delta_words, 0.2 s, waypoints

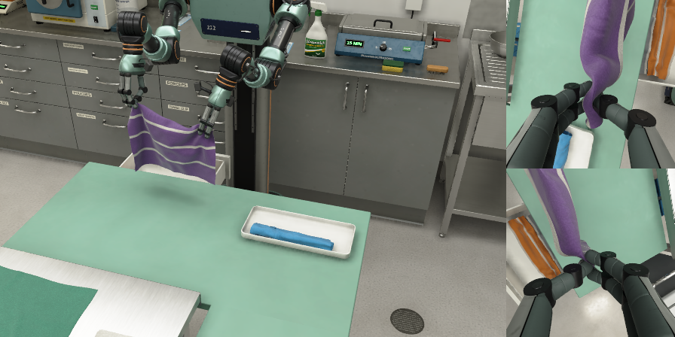R -356 729 1471, -4 95 -30, -58 -27 -77, 0, tips 0 -6 144, 12 2 147, -12 2 146. L -136 787 1403, -39 90 -21, 15 29 95, 0, tips 0 7 146, 12 -3 147, -12 -5 148. Base. Camera 1884, 1 55 84, 100 -1 0

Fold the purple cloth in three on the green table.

R down 7 away 1 ccw 5 tipleft 1t500523486i500481488m500483491 L right 5 up 1 near 1 cw 1 tipright 3t500472483i500522488m500523488 B500500500
